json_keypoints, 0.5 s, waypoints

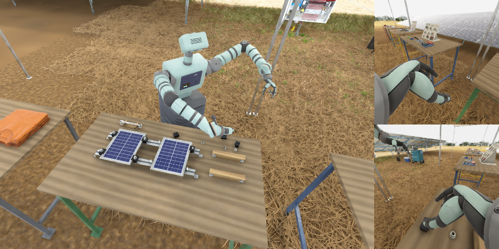R 585 -32 113, -52 46 -72, 67 75 0, 35, tips 13 7 104, 13 71 105, 5 37 62. L 524 399 195, 29 -64 -71, -91 -42 1, 34, tips 13 -7 105, 13 -71 105, 5 -36 63. Base. Camera 1137 -714 966, -59 40 -70, 54 84 3
{"right": {"points": [647.5, -87.8, 198.9, 566.9, -52.8, 112.7, 603.4, -12.1, 112.6], "thumb": [12.5, 6.8, 104.5], "index": [12.9, 71.2, 105.3], "middle": [5.2, 36.9, 61.8]}, "left": {"points": [489.8, 475.4, 280.0, 499.6, 387.2, 194.8, 548.9, 409.9, 194.3], "thumb": [12.7, -7.0, 104.7], "index": [12.9, -71.5, 105.3], "middle": [5.0, -36.5, 62.8]}, "base": [0.0, 0.0, 0.000]}

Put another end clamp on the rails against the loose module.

{"right": {"points": [626.4, -69.2, 114.1, 546.9, -32.4, 27.6, 584.7, 7.7, 27.4], "thumb": [12.8, 6.5, 104.5], "index": [12.9, 71.4, 105.3], "middle": [5.2, 36.9, 61.9]}, "left": {"points": [490.0, 475.1, 280.0, 499.7, 386.9, 194.8, 549.4, 409.8, 194.2], "thumb": [12.7, -6.7, 104.7], "index": [12.9, -71.7, 105.3], "middle": [5.0, -36.4, 63.1]}, "base": [0.0, 0.1, 0.000]}
